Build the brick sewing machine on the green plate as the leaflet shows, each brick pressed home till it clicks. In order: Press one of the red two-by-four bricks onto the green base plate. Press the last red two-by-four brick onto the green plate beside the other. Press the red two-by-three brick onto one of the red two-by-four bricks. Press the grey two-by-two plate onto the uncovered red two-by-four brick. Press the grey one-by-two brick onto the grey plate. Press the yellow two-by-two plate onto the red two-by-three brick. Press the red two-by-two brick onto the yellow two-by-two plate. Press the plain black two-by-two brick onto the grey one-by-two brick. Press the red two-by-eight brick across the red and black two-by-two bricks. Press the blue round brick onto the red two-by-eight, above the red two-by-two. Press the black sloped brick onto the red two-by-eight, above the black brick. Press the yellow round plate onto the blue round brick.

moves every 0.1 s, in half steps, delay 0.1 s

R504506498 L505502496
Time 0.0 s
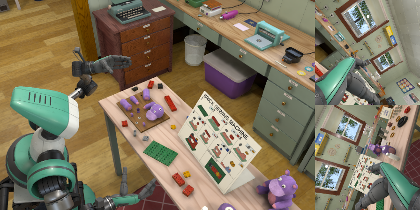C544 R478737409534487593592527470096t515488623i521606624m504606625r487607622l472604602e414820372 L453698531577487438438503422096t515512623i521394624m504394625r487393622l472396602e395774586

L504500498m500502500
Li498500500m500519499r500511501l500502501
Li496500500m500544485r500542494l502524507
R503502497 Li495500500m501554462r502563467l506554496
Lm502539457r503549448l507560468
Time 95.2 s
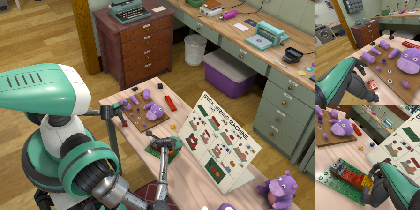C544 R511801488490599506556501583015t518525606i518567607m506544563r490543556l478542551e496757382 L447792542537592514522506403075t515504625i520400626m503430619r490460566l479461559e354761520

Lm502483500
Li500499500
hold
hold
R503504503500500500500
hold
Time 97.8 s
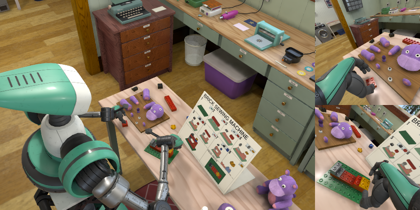C544 R510796487490599506556500583029t516517607i516578608m506544572r490541563l478540557e497756382 L447798542537592513522505403041t516479624i523424625m506422625r490459565l478461559e354761519

R503480503m500500501l500500502 L501514502m500499500
R503496503m500500501 L501518502
Rr500499501l501500501 L503526501
L503534501
Rr500499501 L503536501
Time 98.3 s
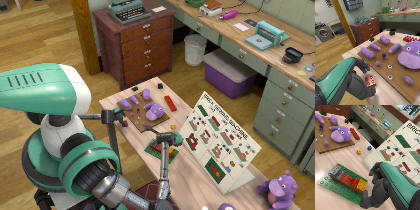C544 R510791487490599506556501583028t516517607i516577608m506544574r490541565l479539559e498755382 L447802542537592514523505403050t515486624i523421625m506421625r490460566l479461560e353761518

L503532501
L501522502
L503510501e474484505
hold
hold
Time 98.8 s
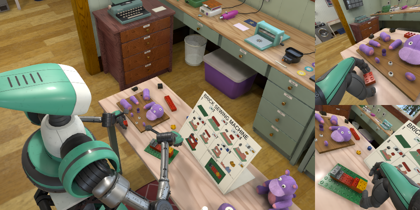C544 R510791487490599506556501583028t516517607i516577608m506544574r490540566l479539559e498755382 L447807542537592514523505403050t515486624i523421625m506421625r490460566l479461560e353762517

hold
Lt500499500
L502502504501502502500t500494500i500505500m500505500
hold
L502502504i500505500m500504500
Lt500496500i500505500m500504500
Li500505500m500504500
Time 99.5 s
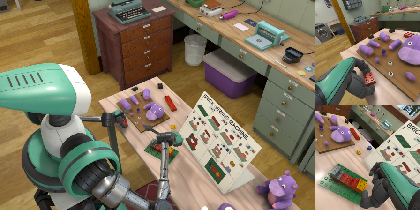C544 R510791487490599506556501583028t516517607i516577608m506544574r490540566l479539559e498755382 L447806542537592513522505403040t515481624i523426625m506426625r490460566l479461560e353762518

Lt500497500i500505500m500504500
Lt500497500i500505500m500504500
Lt500497500i500505500m500504500
Lt499496500i500502500m500504500
Lt500501500i500499500m500505500
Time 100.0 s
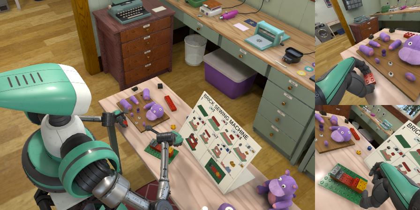C544 R510791487490599506556501583028t516517607i516577608m506544574r490540566l479539559e498755382 L447806542537592513522505403030t515477624i524433626m506432625r490460566l479461560e353761518

Lt500492499i499505499m500503499r500500499l500500499
Lt502475492i498513496m500510495r500500497l500500498
Lt504460483i498520493m499517492l501500497
Lt505457481i498522492m499519491r500500497
R505502502 L503502501500502500500t505458481i497523492m499520491r500500497l501499497
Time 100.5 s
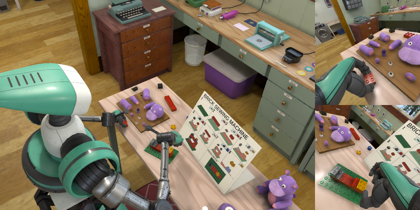C544 R510791487490599506556501583028t516517607i516577608m506544574r490540566l479539559e498755382 L447806542537592513522505403026t515475624i523434625m506434625r490460564l479461558e353761518

R517496499501502497500 L503488501r500500497
R534486494505504496500 L506470500r500500497l500500498
R553474491508506494500 L518452490500504500500t505458480i497523491r500500497l500500498
R566466487510508493500 L532442478500510500500
R580458484511510491500 L549440462501518502500r500499497l500499498e515502509
